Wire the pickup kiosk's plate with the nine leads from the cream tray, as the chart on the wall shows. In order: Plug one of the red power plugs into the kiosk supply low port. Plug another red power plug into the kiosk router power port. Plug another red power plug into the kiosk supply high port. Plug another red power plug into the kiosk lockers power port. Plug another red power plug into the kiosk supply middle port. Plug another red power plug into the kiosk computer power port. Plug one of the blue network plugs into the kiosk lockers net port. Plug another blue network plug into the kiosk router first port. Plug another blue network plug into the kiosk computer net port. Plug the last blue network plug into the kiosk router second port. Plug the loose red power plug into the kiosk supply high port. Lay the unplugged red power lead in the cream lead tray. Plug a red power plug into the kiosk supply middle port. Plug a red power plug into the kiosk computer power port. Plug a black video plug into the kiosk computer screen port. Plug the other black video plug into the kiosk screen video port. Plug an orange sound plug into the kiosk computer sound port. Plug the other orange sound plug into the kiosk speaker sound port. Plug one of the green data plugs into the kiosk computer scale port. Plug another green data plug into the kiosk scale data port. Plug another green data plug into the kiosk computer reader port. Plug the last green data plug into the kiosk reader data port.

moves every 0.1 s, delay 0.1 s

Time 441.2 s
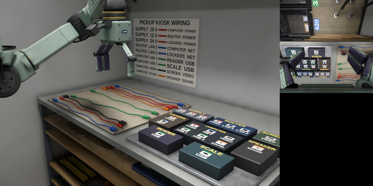C516 R480535436500600500432500573120e441502512

hold
R500497500
R500491500e500491500
R500485500e500484500
R500485500e500483501
R500492500e500491500
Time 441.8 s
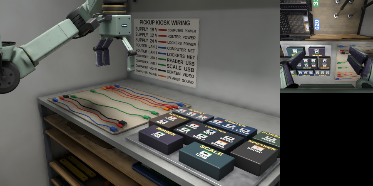C516 R480530436500600500432500573120e441498512

hold
hold
B500499500
B500495500
B500487500
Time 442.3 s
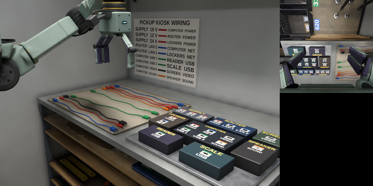C516 R481529436500600500432500573120e441496512

B500478500
B500470500
B500465500
B501463500
B501463500
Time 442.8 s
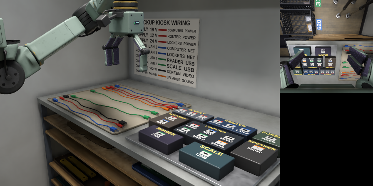C516 R490529425500600500432500573120e450496503

B500468499
B500473499
B500481500
B500489500
hold
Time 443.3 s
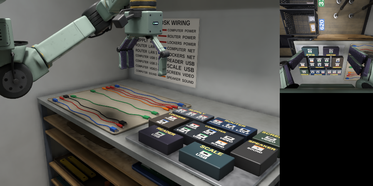C516 R500529414500600500432500573120e461496491

hold
hold
hold
hold
hold
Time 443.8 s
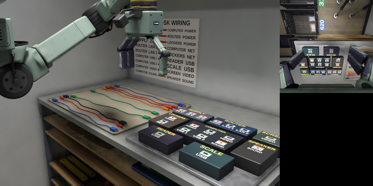C516 R500529414500600500432500573120e461496491

hold
R501500505500495500500
R503500509500490500496
R504500514500486500500
R505500517500484500493
R506500518500482500500
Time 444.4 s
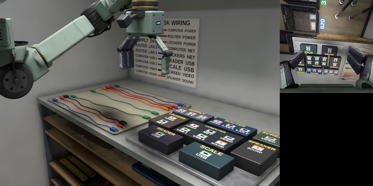C516 R501529418500600500424500564116e459495493

R506500519501481500500
R506500519501480500500
R506500519501481499495e492500509
R505500519500481499500e493502509
R505500519500481500495
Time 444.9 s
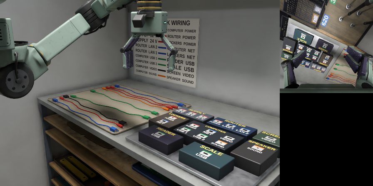C516 R504529428500600501406500534110e454494497

R506500520501480500500
R506500519501481500497e494501506
R506500519500481500500e495503507
R506500519500481500497e493500506
R505500519501481500500
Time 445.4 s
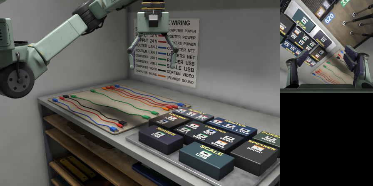C516 R507529438500600501400500499102e450494502

R505500519501481500497
R506500518500481500500e498507507
R506500518500481500497e501511507
R506500519500481500500e497505506
R505500519501481500497
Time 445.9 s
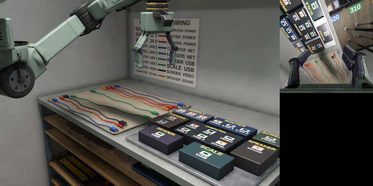C516 R510529448499600501407500464094e447496505

R505500519501481500500
R506500518501482500497
R506500519501481500500
R505500519500481500497
R505500519500481500500
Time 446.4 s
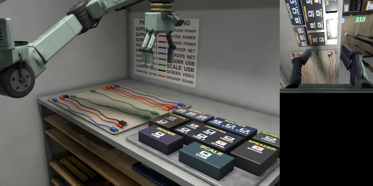C516 R513529458498600502425500434088e443494506

R506500519500481500497
R506500518501481500500e501507504
R506500519501481500497e503510505
R506500519500481501500
R506500519500481501497
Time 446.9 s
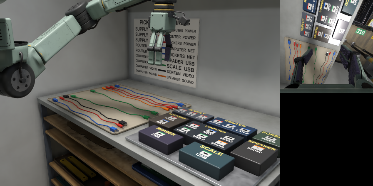C516 R516529468497600501453500412080e442495508

R505500518501481500500
R505500518501481500497
R506500519500481500500
R506500519500481500497
R505500519500481500500
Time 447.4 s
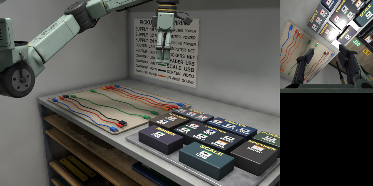C516 R519529478496600500486500401074e440494508

R505500519500481500497
R506500519500481500500
R506501518501481500500
R505502518501481500500
R505505517500481500500
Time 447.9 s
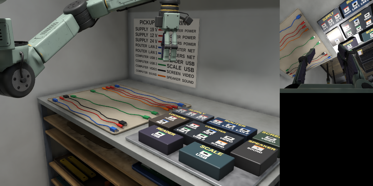C516 R522529488496600499522500402068e440493508

R505509517500481500500
R505511515500482500500
R503508509500488500500
hold
hold
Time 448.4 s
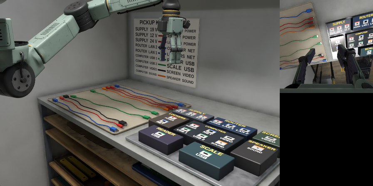C516 R524533496496600497551500414068e440494509

hold
R502506506500493500500
R503513512500484500500
R504517515500480500500
R505517514500481500500
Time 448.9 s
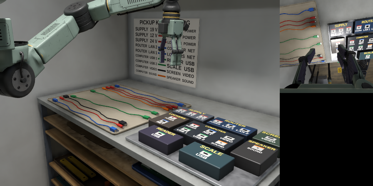C516 R525536499496600497561500420068e439495510

R505516514500481500500e502510505
R504516514500481500500e503516508
R504516514500481500500e502515508
R504516515500481500500
R504516515500481500500
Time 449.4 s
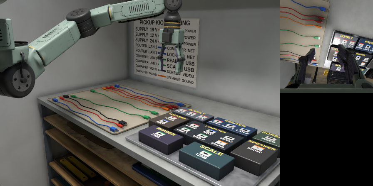C516 R527545506497600495584500446068e440501513

R504517514500481500500
R505517514500480500500
R505516514500481500500
R504515514500481500500
R504516515500481500500
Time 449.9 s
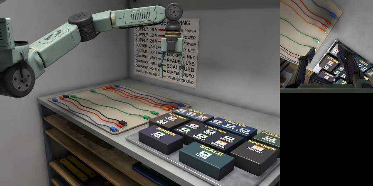C516 R529553514499600494598500480068e441505514

R505516515500481499500
R505517515500481500500
R504516514500481500500
R504516514500481500500
R504515514500481499500
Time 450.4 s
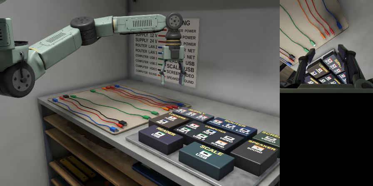C516 R531562522500600493599501515068e442509516

R505516514500481499500
R504516514500481500500
R504516514500481500500
R504515514500481500500
R504515513500483500500
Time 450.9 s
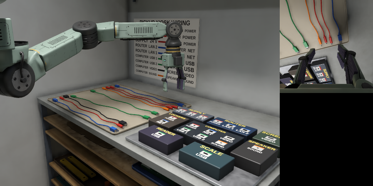C516 R534570529503600494587500549068e443513516

R504513511500485500500
R503510509500489499500
R502505505501493499500
hold
R500500500500500500500
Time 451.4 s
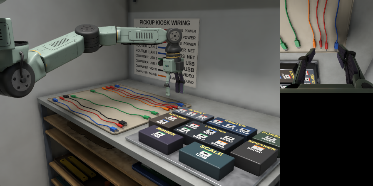C516 R535576534505600495573500568068e444516517

hold
hold
R498503502501499501488
R495506504501497501474
R494508506501496501500
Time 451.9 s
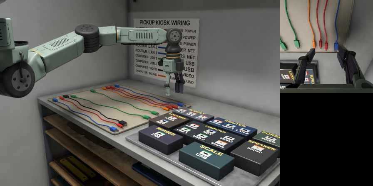C516 R535577535504600495573500569067e444516517

R493509508502496502467
R493510508502496502500
R493510508502495502471
R494510507502495502500
R494511506501496501487
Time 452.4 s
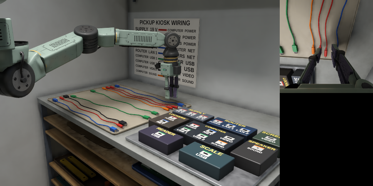C516 R531582539502600498567500574027e443517518

R496513504501498501500
R497514503
R500513501500499500500
R500512501500499500500
R500510500
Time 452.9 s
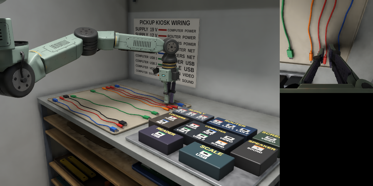C516 R530588540500600500564500577014e442519519

R500508500
R500506500
R500505500
hold
R500504500
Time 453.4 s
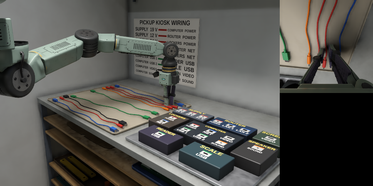C516 R529592541500600500564500577014e442521519

hold
hold
R500516500
R500529500
R500542500
R500553500499500501493
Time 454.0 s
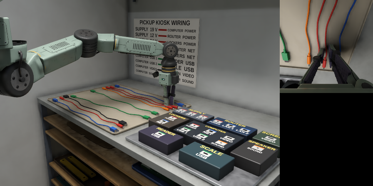C516 R529592541501600501564499577014e442521519

R503506502500500501493
R502505502500500500493
R502505501500500500494
hold
R500504499
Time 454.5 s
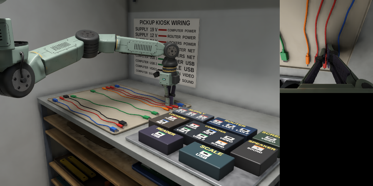C516 R530592541500600500563500577004e443522519

hold
R501502500
R502499500
R503499502
R504499503
R503501502
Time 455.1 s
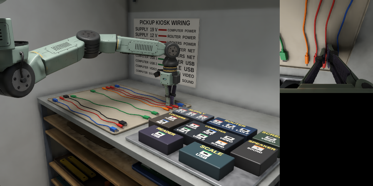C516 R531592542500600500564500577004e444522518

R501503501
R500503501
R500503501500500500508
hold
hold
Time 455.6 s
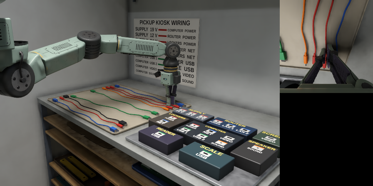C516 R532592542500600500564500577005e445522518

hold
R500503501
R500497501
R500490500500500500512
R503482497499501499500
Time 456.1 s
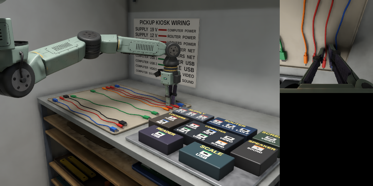C516 R532591542500600500564500577015e445522518

R505477494499503498532
R509477490498506498500
R512479486497507498534
R513482485497507497500
R510485488498506498500
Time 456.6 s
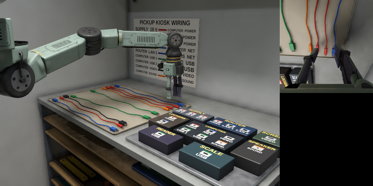C516 R536580537503600496570500571055e446518516

R505491494499504499500
hold
R501501500
hold
R500500500
